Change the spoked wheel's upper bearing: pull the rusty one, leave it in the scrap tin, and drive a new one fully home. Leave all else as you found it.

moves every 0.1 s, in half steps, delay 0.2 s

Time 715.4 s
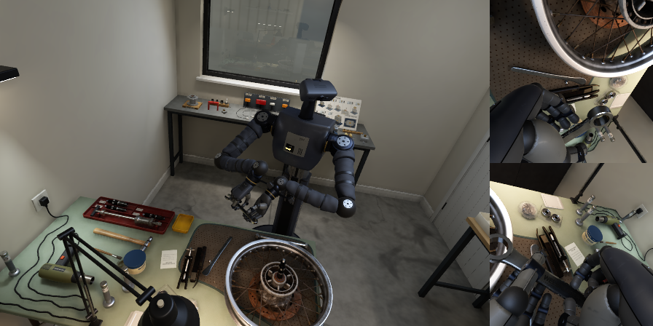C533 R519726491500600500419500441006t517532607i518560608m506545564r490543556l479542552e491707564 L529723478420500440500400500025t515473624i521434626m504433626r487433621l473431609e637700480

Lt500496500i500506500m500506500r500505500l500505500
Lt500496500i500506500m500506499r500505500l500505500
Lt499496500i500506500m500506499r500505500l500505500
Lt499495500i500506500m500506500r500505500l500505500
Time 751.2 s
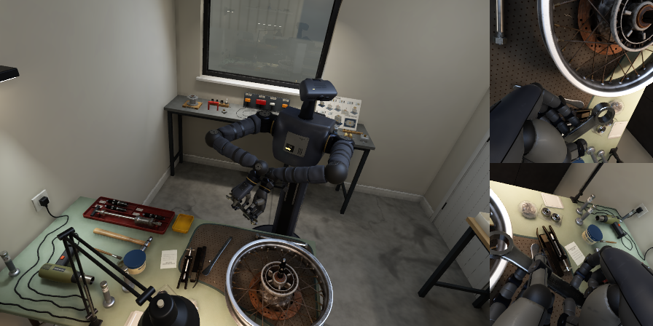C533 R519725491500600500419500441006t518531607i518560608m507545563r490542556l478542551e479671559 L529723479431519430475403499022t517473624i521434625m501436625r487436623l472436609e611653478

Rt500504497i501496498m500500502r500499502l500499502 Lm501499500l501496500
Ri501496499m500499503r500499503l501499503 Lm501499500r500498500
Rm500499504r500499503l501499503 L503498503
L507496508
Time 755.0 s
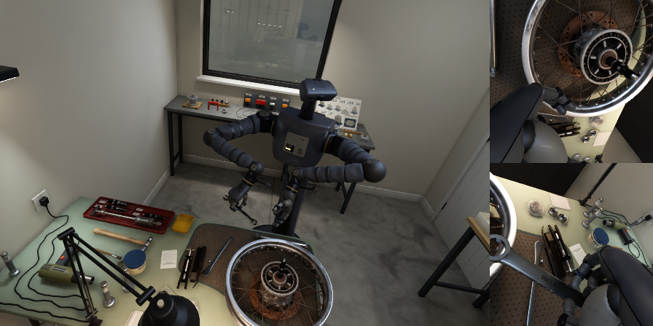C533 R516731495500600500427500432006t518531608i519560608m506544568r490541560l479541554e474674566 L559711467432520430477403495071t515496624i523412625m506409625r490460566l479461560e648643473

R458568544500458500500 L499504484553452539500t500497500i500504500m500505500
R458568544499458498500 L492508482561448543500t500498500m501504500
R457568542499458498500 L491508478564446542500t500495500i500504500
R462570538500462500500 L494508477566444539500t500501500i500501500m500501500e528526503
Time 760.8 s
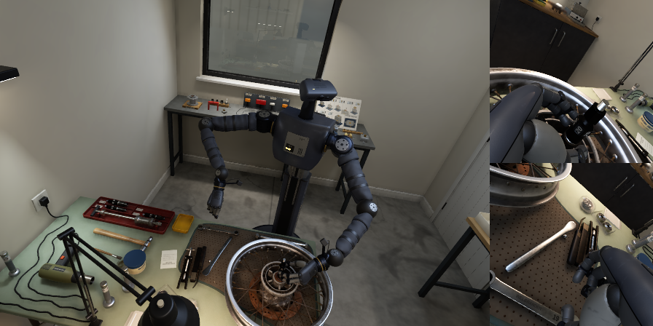C533 R492761515500600500485500401018t517524606i517570608m507544574r490540566l479540559e463675603 L569747426414539532535501594034t515478624i523428625m506429625r490460566l479461560e670710491

Lt502484494i499507497m500507496r500500498l500500498
Lt504469486i498514494m499513492r500500497l501500497
Lt505463482i497519493m499518491
Lt504465483r500500497l501499497
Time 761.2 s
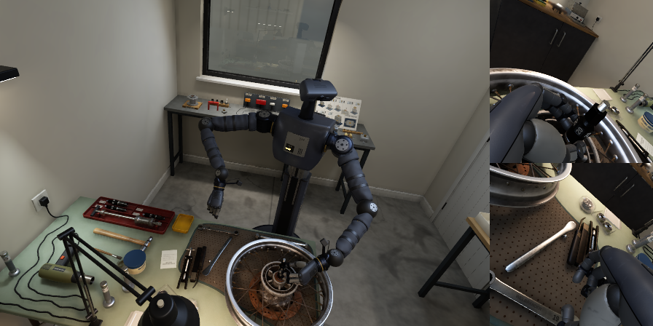C533 R492761515500600500485500401018t517524606i517570608m507544574r490540566l479540559e463675603 L569747426414539532535501594020t515470624i524435625m506435625r490460566l478461559e670709491

Lt504465483i497520493m500519492r500500497
Ll500500498
Lr500500497l500500498
hold
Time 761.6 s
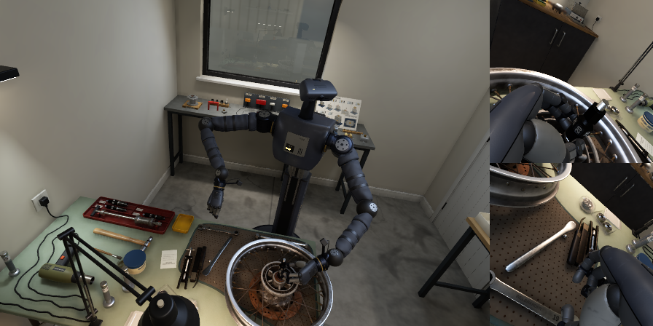C533 R492761515500600500485500401018t517524606i517570608m507544574r490540566l479540559e463675603 L569747426414539532535501594018t515468623i524435625m506436624r490460562l479460556e670710491

Lr500500497l500499498
hold
Lr500499498l500499498
hold
L501496502
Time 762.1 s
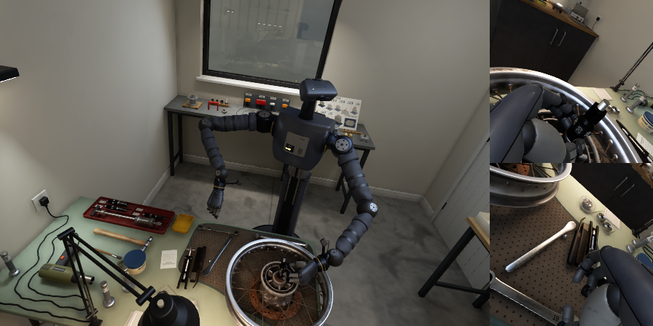C533 R492761515500600500485500401018t517524606i517570608m507544574r490540566l479540559e463675603 L569747426414539532535501594018t516469623i524436625m508436624r490460558l479459553e670709491

L501492502r499499499l500499499
L499488503
L499484503
L502484499t505464482r500498499
L502486499
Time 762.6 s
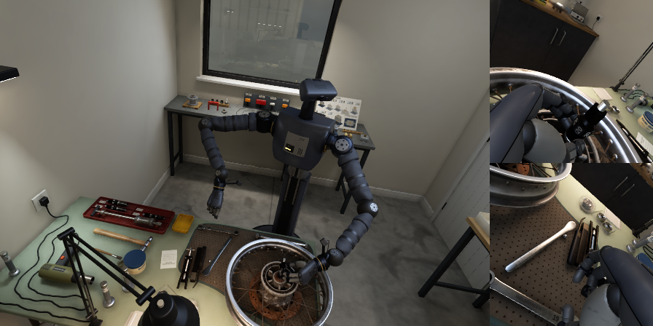C533 R492761515500600500485500401018t517524606i517570608m507544574r490540566l479540559e463675603 L568746426414539532535501594018t515469623i524436625m508436625r490459557l478458551e670709491

L500484500
L500484500
L500486500
L500488500
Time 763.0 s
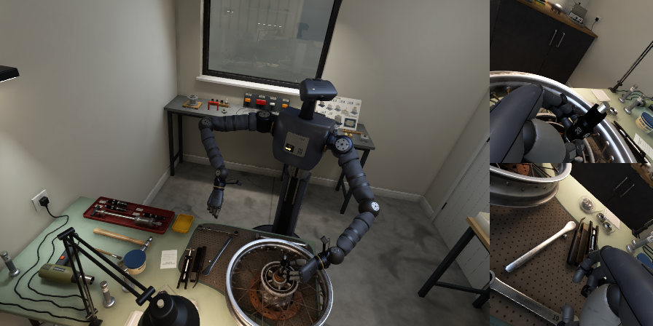C533 R492761515500600500485500401018t517524606i517570608m507544574r490540566l479540559e463675603 L568743427414539532535501594018t514468623i524436625m508435625r490457556l478458551e671707491

L501490502
L501494502t507464482m497520490
L500496500
L502496499
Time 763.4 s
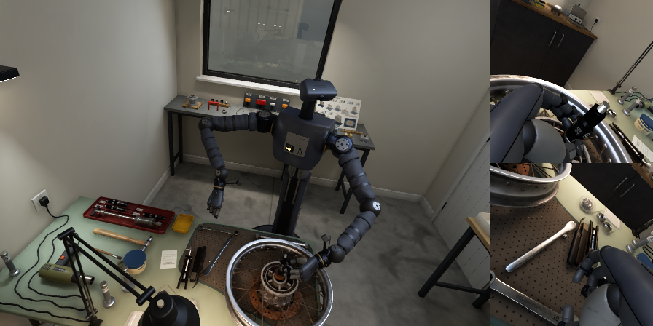C533 R492761515500600500485500401018t517524606i517570608m507544574r490540566l479540559e463675603 L568741426414539532535501594018t514468623i524436625m508435625r490457556l478458551e672706490

hold
hold
Li497520492m500519491
R500498500 L501496502
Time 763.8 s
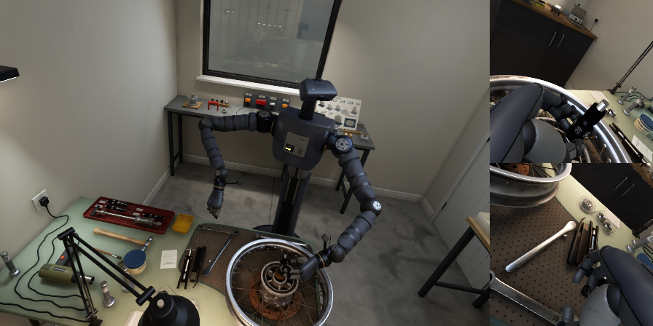C533 R492761515500600500485500401018t517524606i517570608m507544574r490540566l479540559e463675603 L569740426414539532535501594018t515469623i524436625m505436625r490457556l478458551e672706490

R501488502 L501490502
R501474502 L500482500
R498452501502502499500e496470506 L500470500e511476490
R494434500504504499500e494458508 L499460504e515470487
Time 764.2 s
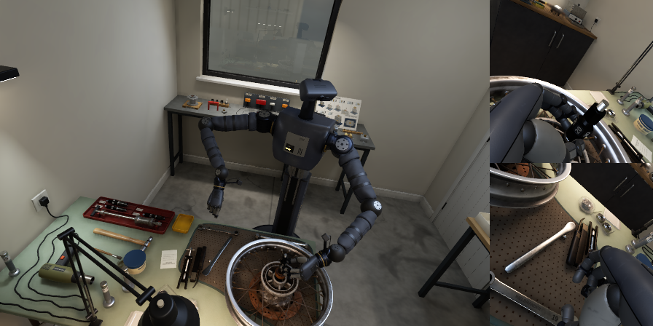C533 R492759515500600500485500401018t517524606i517570608m507544574r490540566l479540559e463674603 L569739426414539532535501594018t515469623i524436625m506436625r490457556l478458551e673705490

R485422501508506497500 L494456513e517468488
R477416499514508497500 L485458524e515468489
R468418498520512496500 L475466538e513468489
R463424497522516495500 L466476549e509468489
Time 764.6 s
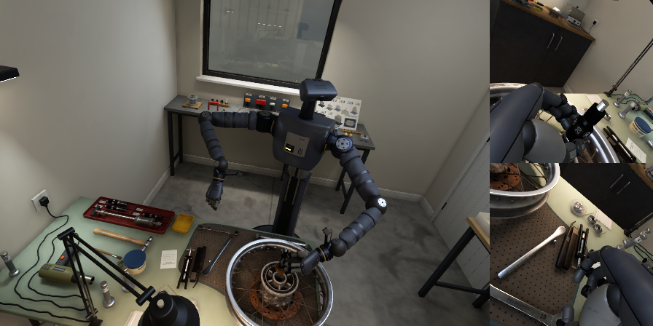C533 R490744515501600504481505402018t517524606i517570608m507544574r490540566l479540559e462666605 L567731428414539532535501594018t515469623i524436625m506436625r490457556l478458551e676700488

R468434498522514495500 L457486561501500502500e501464483
R472446499520512496500 L452490566
R478462499513508496500 L452492571
R485476501508506497500 L452492571501498502500
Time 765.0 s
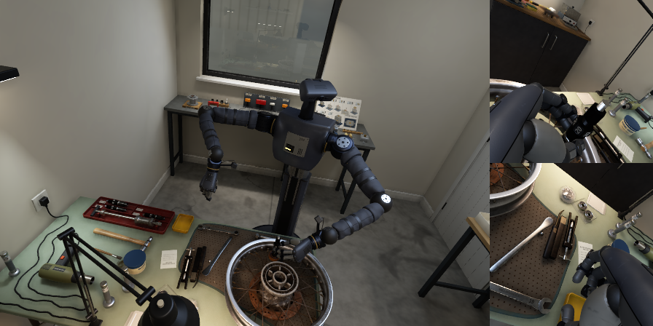C533 R483729515506598519472520406018t517524606i517570608m507544574r490540566l479540559e462657604 L559727440413539532535501594018t515469623i524436625m506436625r490457556l478458551e678692485

R492488501 L452494571
L453494568
L453494568502500499500
L455494568
